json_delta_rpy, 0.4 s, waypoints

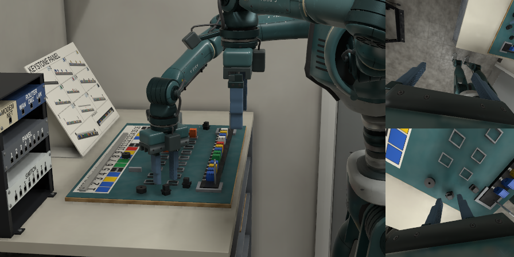R 486 14 938, 1 0 -100, -71 -71 0, 35. L 292 297 1180, 0 0 -100, 0 -100 0, 110. Base. Camera 216 1381 1487, 14 -95 -30, -99 -14 -2

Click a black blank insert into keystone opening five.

{"right": {"position": {"x": 1.3, "y": 2.1, "z": -22.0}, "rotation": {"roll": -0.1, "pitch": 0.1, "yaw": 1.8}}, "left": {"position": {"x": 0.1, "y": -0.1, "z": 0.1}}, "base": {"forward": 0.0, "left": -0.1, "turn_left": 0.0}}
